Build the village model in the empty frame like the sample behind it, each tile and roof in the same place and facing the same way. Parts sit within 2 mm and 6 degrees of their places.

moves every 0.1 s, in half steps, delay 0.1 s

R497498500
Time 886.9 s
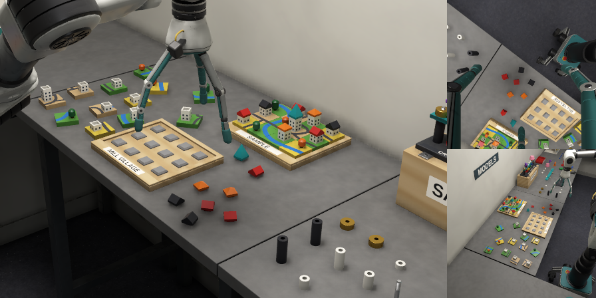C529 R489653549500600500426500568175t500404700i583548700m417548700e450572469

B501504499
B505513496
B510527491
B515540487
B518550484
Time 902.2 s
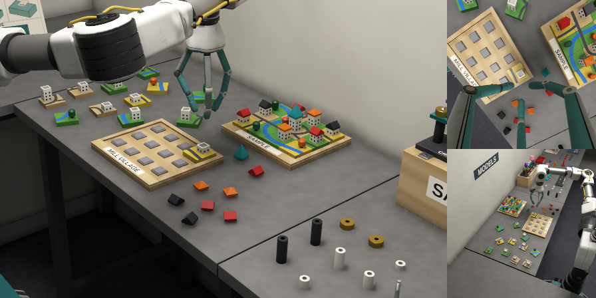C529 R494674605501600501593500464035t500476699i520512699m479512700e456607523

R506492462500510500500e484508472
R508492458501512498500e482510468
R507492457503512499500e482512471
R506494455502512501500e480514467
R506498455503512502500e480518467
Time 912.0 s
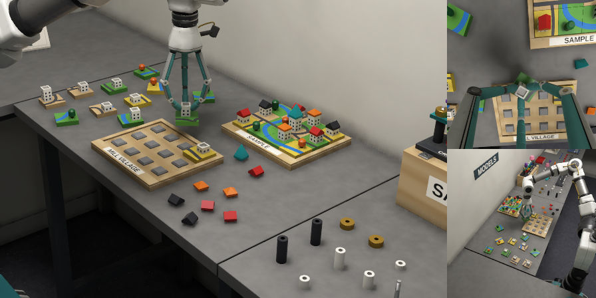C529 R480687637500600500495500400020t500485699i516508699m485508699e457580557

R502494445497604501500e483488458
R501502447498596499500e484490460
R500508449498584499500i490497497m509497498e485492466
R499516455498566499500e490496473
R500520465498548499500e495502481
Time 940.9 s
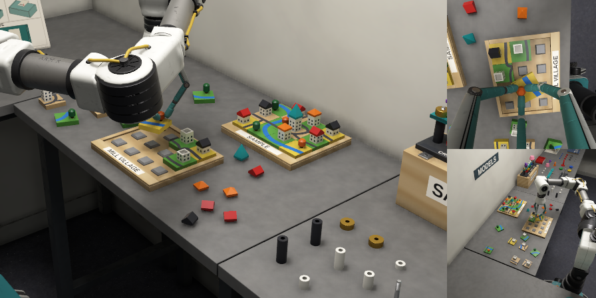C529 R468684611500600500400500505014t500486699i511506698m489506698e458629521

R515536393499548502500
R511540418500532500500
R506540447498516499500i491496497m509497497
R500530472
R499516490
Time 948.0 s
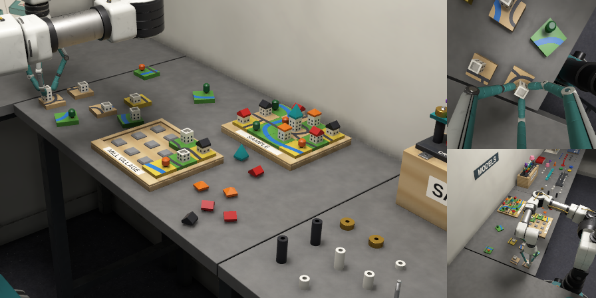C529 R384698682500600500418500443026t500481700i517510700m483510700e455628629

Rt500501500i499500500m501499500
Rt500504499i494497498m506497498
R498496499t500506497i491495496m509495496
R502486497t500506498i491496497
R510472492t500506498i490496497m509495497
R525458478500506500500t500505499
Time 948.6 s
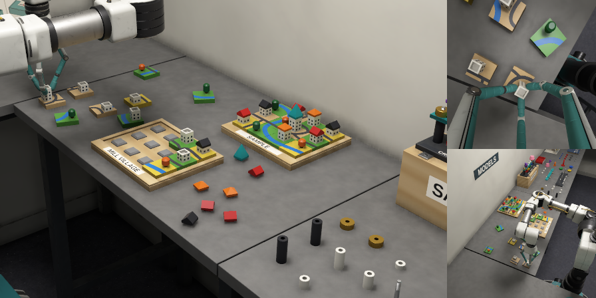C529 R384697681500600500418500443021t500484698i516508699m485508699e456627628

R543450463500514500500
R566448444500526500500
R585452432500536500500m510497498
R594458423498546499500
R598464421498554499500
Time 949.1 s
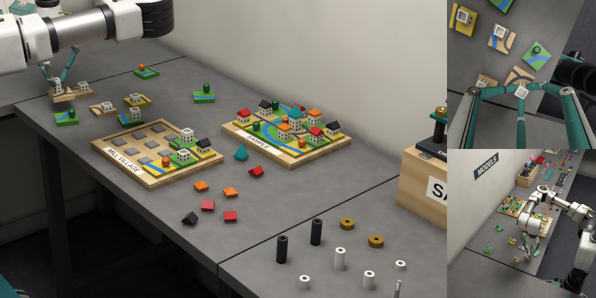C529 R397688671499600500410500457020t500485699i516508699m485508700e465622610

R597472418498558499500
R597476418498560499500
R598480417498560499500
R599482419498562499500e517496354
R600486418498562499500e507498351
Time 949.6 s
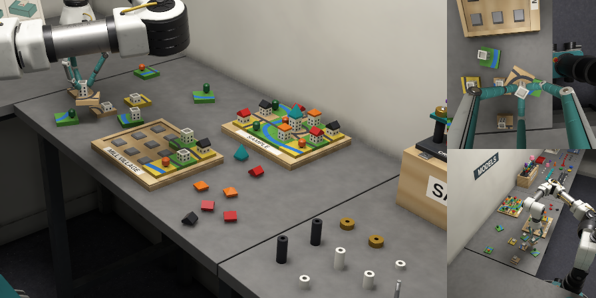C529 R419682653499600500400499499020t500485699i516508699m485508700e473621580

R600488418498560499500m511496497
R600492418498560499500
R600496418498560499500
R599500419498560499500
R600504418498560499500
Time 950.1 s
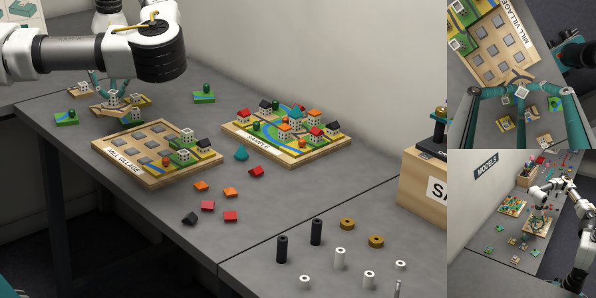C529 R441681635499600500410499543020t500485699i516508699m485508700e470623551

R600510418498554499500
R598518421499548497500i490497497m510496496
R587526428499536497500
R572534441499528497500
R548536459
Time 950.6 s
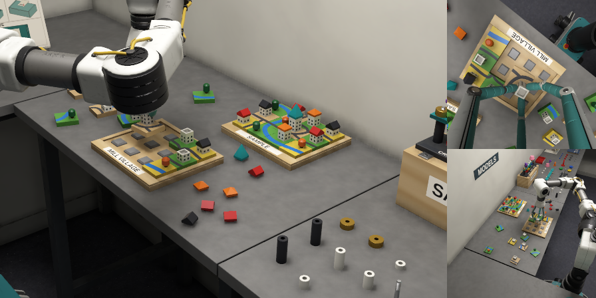C529 R462685618499600500431500572020t500485699i516508699m485508699e463627530

R529534475
R511522490
hold
hold
R497498501
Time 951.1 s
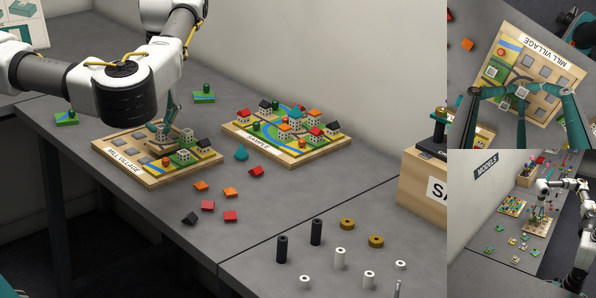C529 R468691614500600500435500576020t500485699i516508699m485508699e461629526

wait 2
R500500500500502500500
R502504501
R503508502
R502510501
R500510500
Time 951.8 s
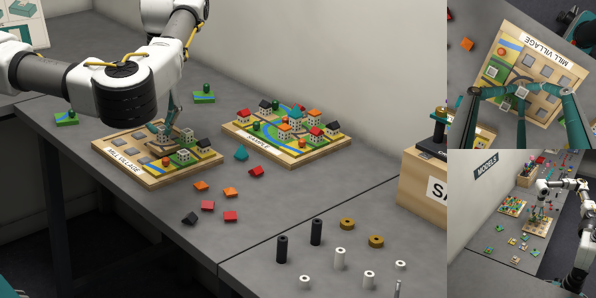C529 R469692614500600500435500576020t500485699i516508699m485508699e461629527

R500512500
R500512500
R502512501
R500508500
hold
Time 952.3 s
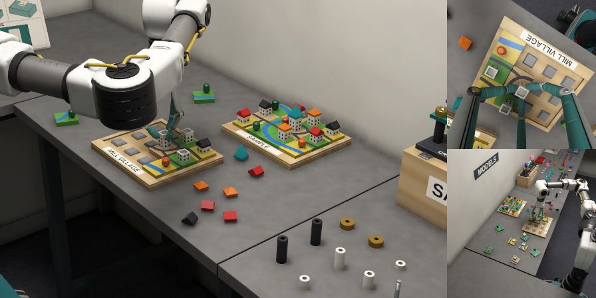C529 R470695614500600500435500576020t500485699i516508699m485508699e461630526

Rt500503500i489498498m511497497
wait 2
R497498501t500503499i490498497m510497497
R497496501t500501499i496499499m504499499
Rt500499500i501500500m499500500
R497494501t500499500
R497480501t500498500i501501500m499501500
R496466507t500498500i502501500m499501500e502488501
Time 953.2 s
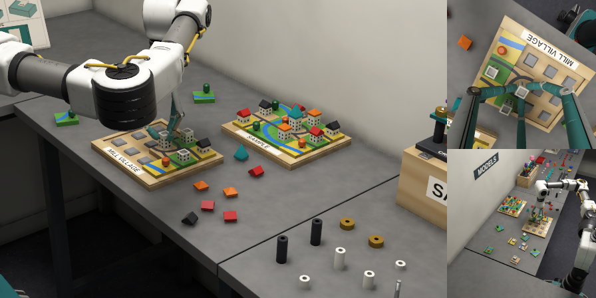C529 R470695614500600500435500576023t500483699i517509700m484509699e461630526

R489456531t500496500i503502500m497502500e513480529
R482458561t500494500i504503500m496502500
R473462596i502502500m497502500
R467472618
R465478630500498500500
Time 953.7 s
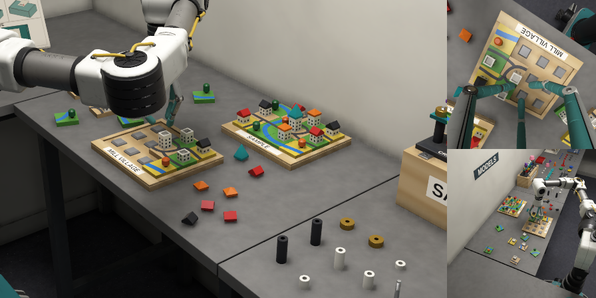C529 R467687625500600500435500576034t500477699i521512700m480511699e468626541

R464482635
R463486634e525486631
R463490634e516484630
R464494635
R464494635503498499500
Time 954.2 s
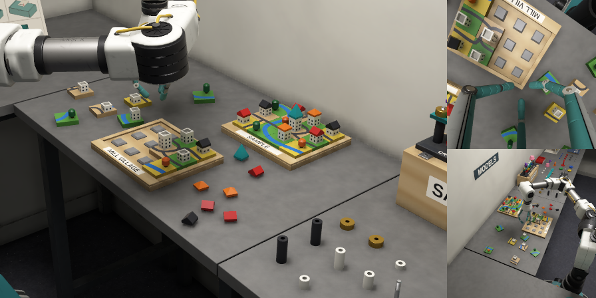C529 R460684654500600499435501576035t500476699i521512700m480511700e473623571

R464498635
R463500634
R463502634501498498500
R463504634
R465506633501498498500
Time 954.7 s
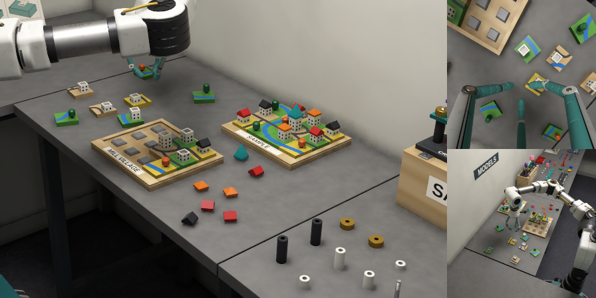C529 R453684683500600499434500575035t500476699i521512700m480512700e469622600

R465510633
R465512633503498499500
R464516632
R464522632503498499500
R466528628
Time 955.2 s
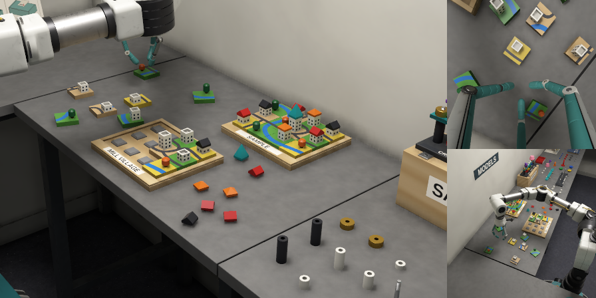C529 R446687712499600499433500574035t500476699i521512700m480512700e457623627

R468534616
R473538596
R482540566
R488538540
R494524518
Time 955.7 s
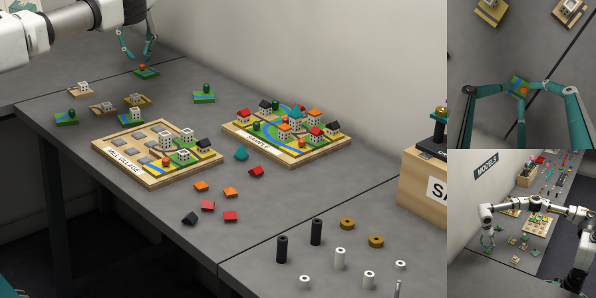C529 R441695733499600499433500574035t500476699i521512700m480512700e442627645

hold
R497500501
hold
hold
R498512499
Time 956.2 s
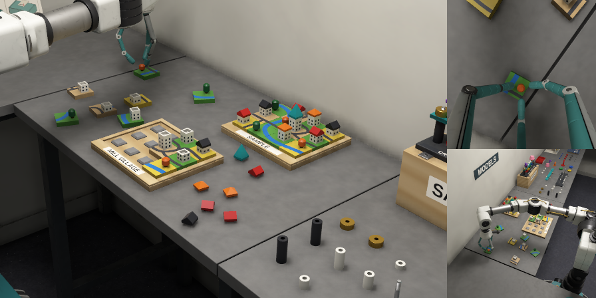C529 R441698735500600500432500574035t500476699i521512700m480512700e441628645

R498524499
R498528499
R498520499
hold
hold
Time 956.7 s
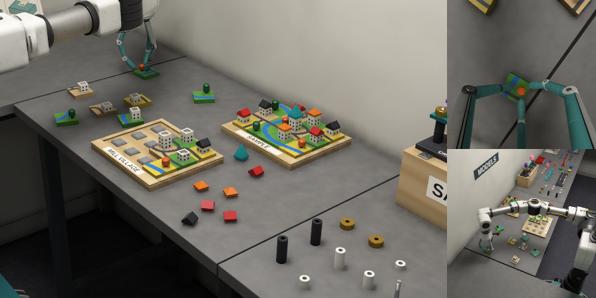C529 R441702735500600500432500574035t500476699i521512700m480512700e441630645

hold
Rt500502500i497499500m503499500
Rt500508500i492496500m507496500
Rt500503500i498499499m501499499
Rt500504499i493496498m506496498
Rt500501500i498499500m502499500
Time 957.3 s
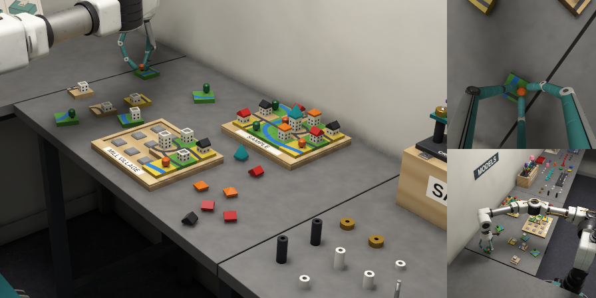C529 R441702735500600500432500574024t500481699i516509699m484509699e441630645

Rt500503501i497498501
Rt500503501i498499501m502499501
Rt500504500i497498500m503498500
Rt500504499i495497499m505497499
Rt500507497i490494496m510495496
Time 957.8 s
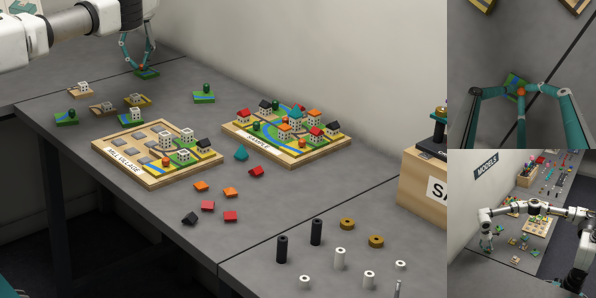C529 R441702735500600500432500574015t500486700i512507700m488507699e441630645

Rt500508497i489494496m510494496
R499488495
R499476486500498500500
R503462467500488500500t500506498
R508456447500476500500
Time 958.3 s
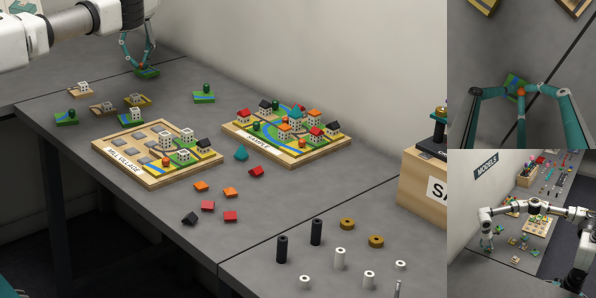C529 R441699733500600500431500572013t500487699i511506699m488507699e444628643

R514456422500456500500
R517458405500440500500
R518464395500422500500
R519470390497408501500
R519478386497400501500
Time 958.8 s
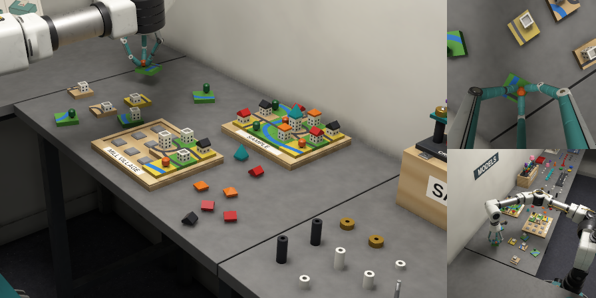C529 R445692713500600501406500534014t500487699i511506699m488506699e458625625

R519482386497398501500
R521484387500398500500
R520484388500396500500
R520488388498396499500
R519490386497396501500e531500393
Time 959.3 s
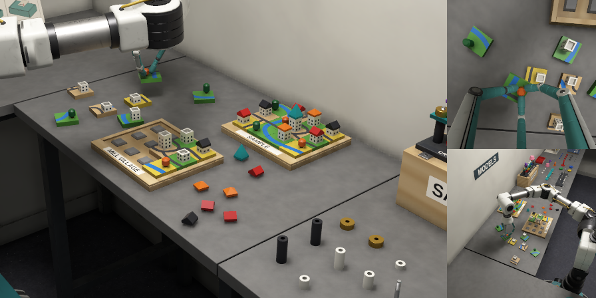C529 R450688689500600501409501459014t500487699i511506699m488506699e469625602

R519492386497396501500e526498390
R521492387497396501500
R521494387498396499500
R520496388500398500500
R519498386500398500500
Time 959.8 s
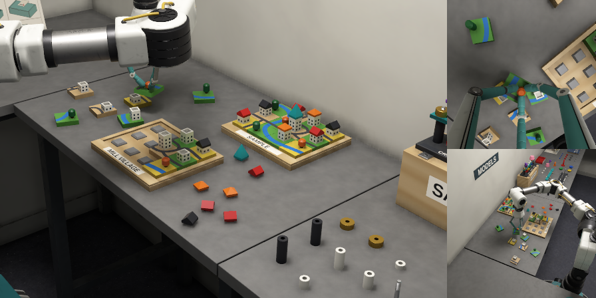C529 R455688664500600500463500407014t500487699i511506699m488506699e473625578

R519500386499396502500
R519502386498396499500
R520506388498398499500
R520508388498406499500
R519512390499418502500
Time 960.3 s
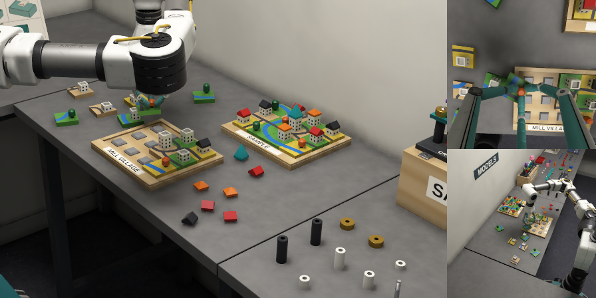C529 R460689639500600500536500407014t500487699i511506699m488506699e471628552

R518516399499436502500
R514520413499454502500
R511522439498472499500
R505522461
R502516480
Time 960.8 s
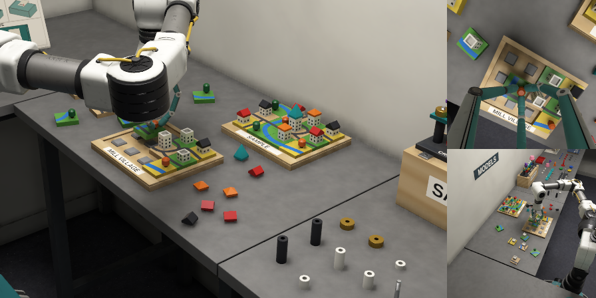C529 R463693622500600500565500424014t500487699i511506699m488506699e465631534

hold
hold
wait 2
R498502499
R501506498500502500500
R501510498
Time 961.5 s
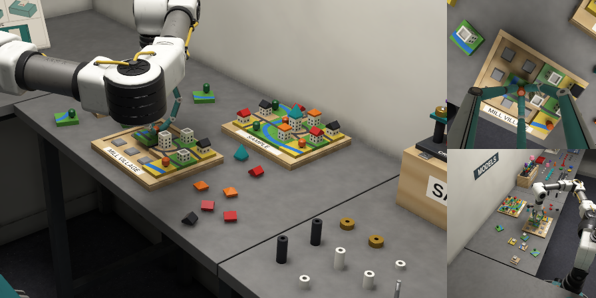C529 R464695621500600500565500424014t500487699i511506699m488506699e465631533

R500510500e496498491
R498510499
R498510499
R498510499
R498512499
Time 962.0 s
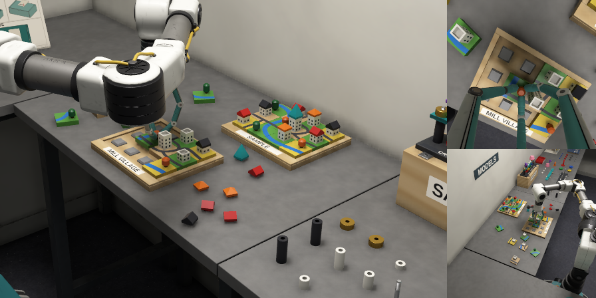C529 R464698620500600500564500424014t500487699i511506699m488506699e465631533

hold
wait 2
Rt500504499i493496497m507495497
R498496499t500501500i497499499m502498499
Rt500499500i501500500m499500500
R497492501t500499500i501501500m499501500
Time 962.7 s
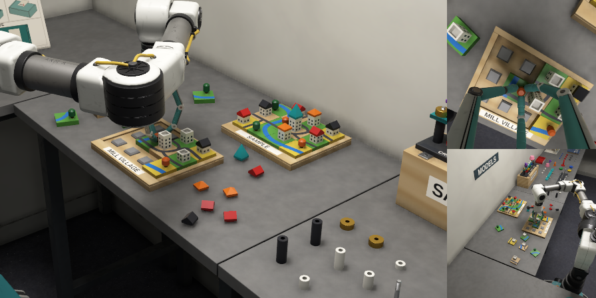C529 R464699620500600500564500424015t500486699i511506699m488506699e464631532

R496480502t500499500i502501500m499501500
R493466508t500498500i502501500m498502500
R483458529500506500500t500494500i506503500m495503500
R469456556500512500500t500493500i507504500m494504500
R453462586500520500500m495503500
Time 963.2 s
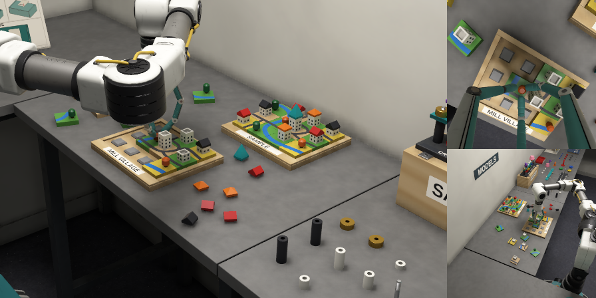C529 R463694623500600500563500422026t500480699i516509699m483509699e466630537

R444470606500526500500t500497500i503502500e534484611
R437482618500530500500
R436494620500532500500
R442510610500528500500
R450522591501520498500
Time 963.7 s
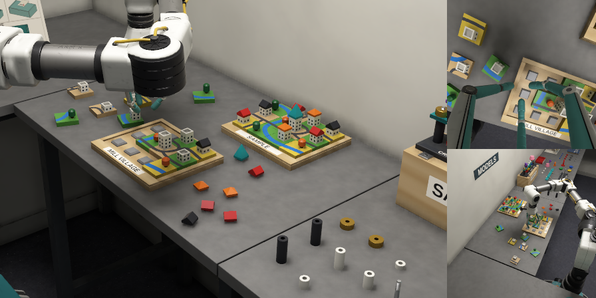C529 R452690646499600499546500411035t500476699i521512699m480512699e473628564

R463532562501512498500
R476534537
R488524516
hold
hold
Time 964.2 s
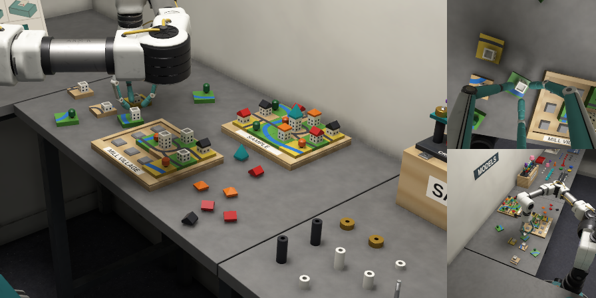C529 R446696657500600499540499408035t500476699i521512699m480512699e473630574

hold
R497512501
R497524501
R497526501
R497518501
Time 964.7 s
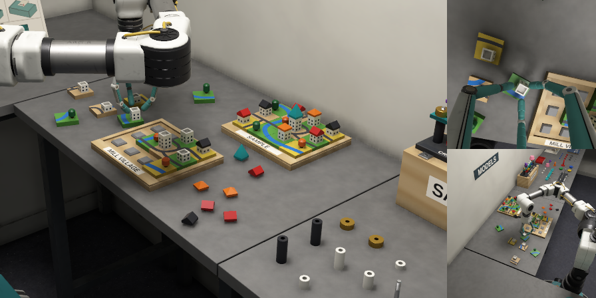C529 R446699657500600499540499408035t500476699i521512699m480512699e473632574

R497508501
hold
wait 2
Rt500502500i498499500m502499500
Rt500504500i496498500m504498500
Rt500504500i496498500
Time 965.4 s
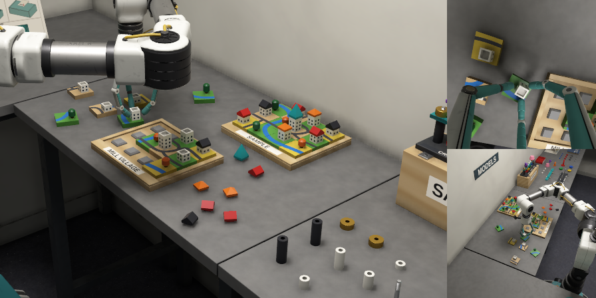C529 R446701657500600500540500408032t500477699i520511699m481511699e473632573

Rt500504500i496498500m504498500
Rt500504500i496498500m504498500
Rt500504500i499500500m504498500
Rt500501500i496498499m503498499
Rt500505498i491495497m508496497
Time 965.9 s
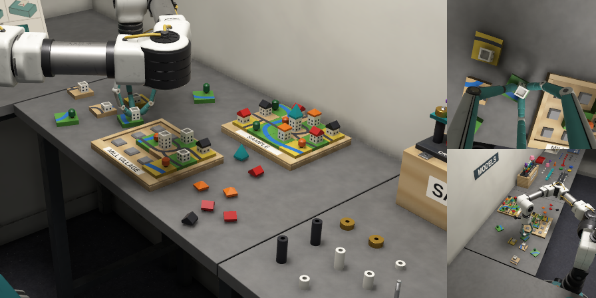C529 R446701657500600500540500408023t500483699i517509700m484509700e473632574

R497496501i490495497
R499484495
R501470487t500503499m508497497
R506452466500498500500e499474458
R511442446500494500500e497472438
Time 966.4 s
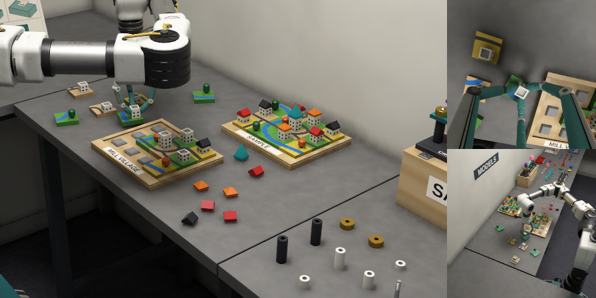C529 R447697655500600500540500408021t500484698i516508699m485508699e473630571

R519434421500490500500
R524434400500486500500
R530440387500482500500
R531446381500478500500
R531458377499476502500
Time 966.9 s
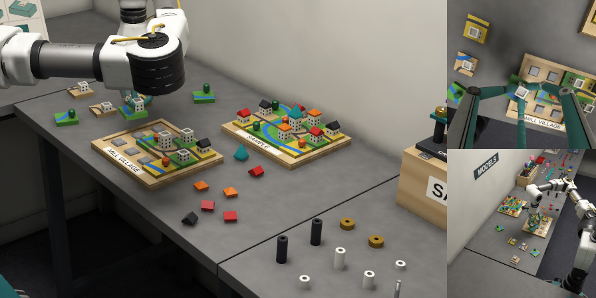C529 R452684634500600501550501413021t500484698i516508699m485508699e470626549

R531470374497476501500
R531490374497478501500
R530510378498480499500
R525536399498484499500
R517554424498490499500i491497497m508498498
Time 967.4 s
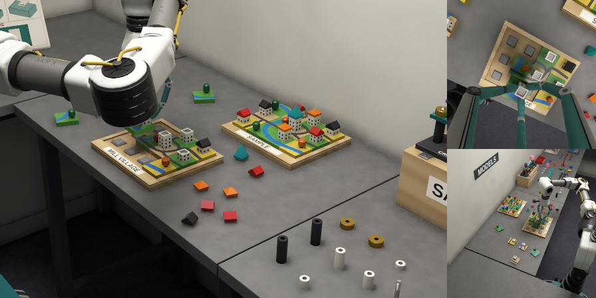C529 R459683608500600500563500422021t500484698i516508699m485508699e458628521

R508558458498494499500
R502550480
R499530495
R498512499500500500500i491498497
hold
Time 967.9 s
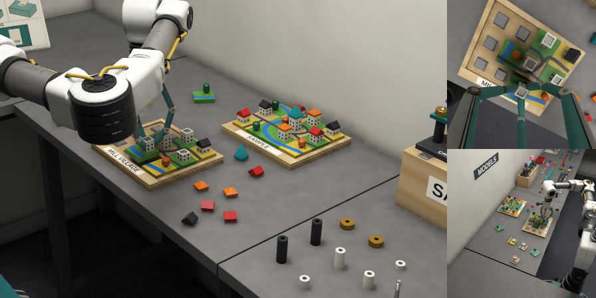C529 R461693602500600500565500424021t500484698i515508699m485508699e454631515

hold
Ri491497497m509497497
R498500499
R501504498
R503508499500498500500
R502508501
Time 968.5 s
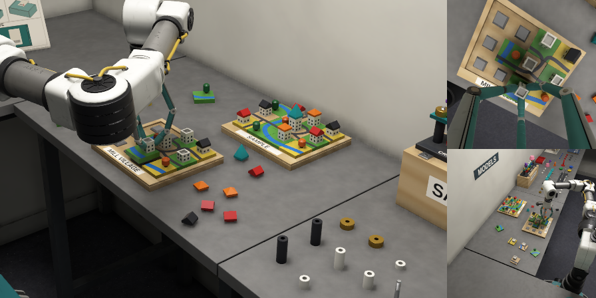C529 R461694602500600500565500424021t500484698i515509699m485508699e454631515

R501508503m509498497
R501506503
R501506503
R500506500
R498508499
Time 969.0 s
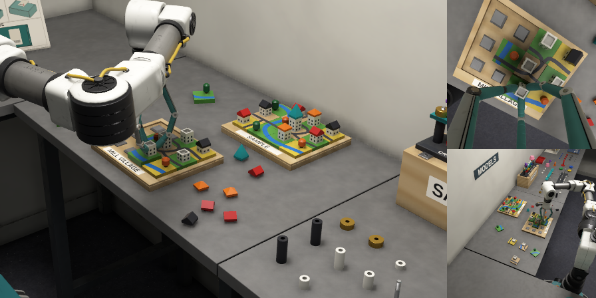C529 R462696602500600500566500425021t500485698i515509699m485508699e454631515

R498510499
R498506499
hold
hold
Rt500502499i493498498m507498498
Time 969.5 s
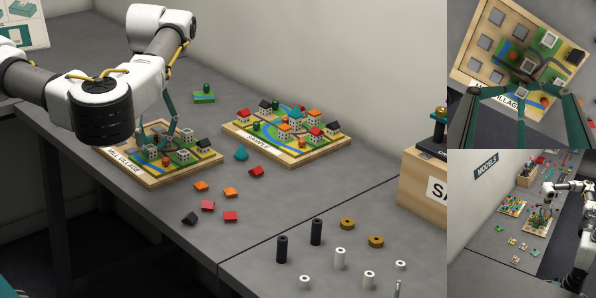C529 R462697602500600500566500425022t500484699i516509699m484508699e454631514

R497496501t500501500i498499500m502499500
Rt500499500i501500500m499500500
R497492501t500499500i501501500m499501500
R493482503t500498500i501501500m499501500
R488468509t500497500i502501500m498502500
R469456526t500496500i503502500m497502500
R450450545500498500500m498501500e528484542
R428454567500496500500t500497501m499501500
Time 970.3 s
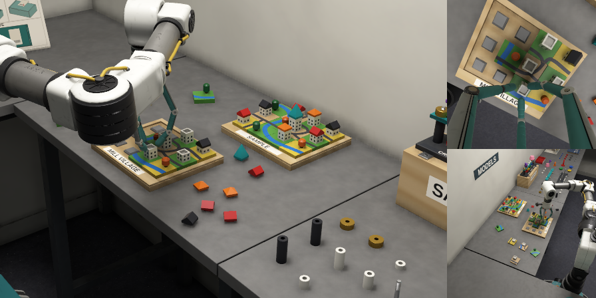C529 R460692604500600500566500425030t500480699i519511699m481511699e456630518

R412462582500494500500m499501500
R402474591500492500500t500498501
R397484595500492500500t500499500
R397492595500492500500i501501500e548486631
R394498596500492500500e542486637
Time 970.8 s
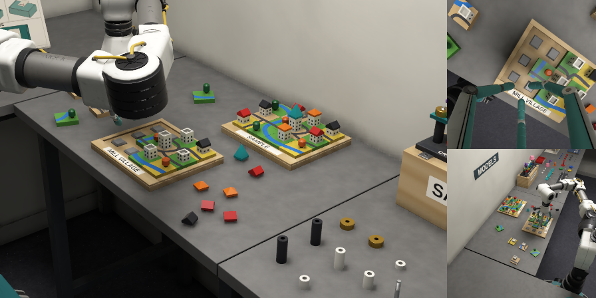C529 R441686622500600500569500428034t500477700i520511699m480512699e469627543

R397504595500490500500e532486642
R396510594502490501500
R395516594502492501500
R399524591502494501500
R409530583500494500500
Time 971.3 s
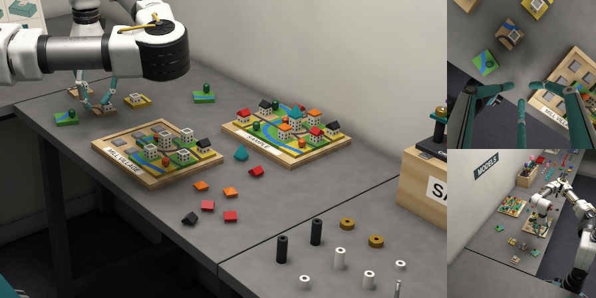C529 R420688643500600500574499433035t500476699i521512700m480512699e473625578

R421534570
R444536548e490514571
R464534530
R482522515502500501500
hold
